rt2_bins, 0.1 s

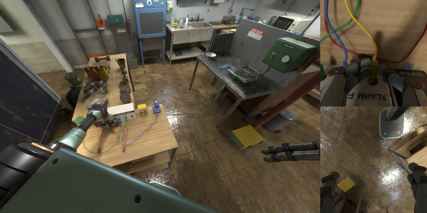R 315 -326 489, 0 0 -100, 0 100 0, 126, tips 0 -75 146, 12 74 147, -12 74 147. L 433 544 59, 12 9 -99, -58 81 0, 9, tips 0 13 144, 12 -12 146, -12 -13 146. Base. Camera 126 25 824, 61 20 -77, 31 -95 0

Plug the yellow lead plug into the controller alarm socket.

0 128 128 128 128 128 128 0 128 128 128 128 128 128 128 128 128 131 130 128 128 127 128 255 128 128 128 128 128 128 128 128 128 128 128 128
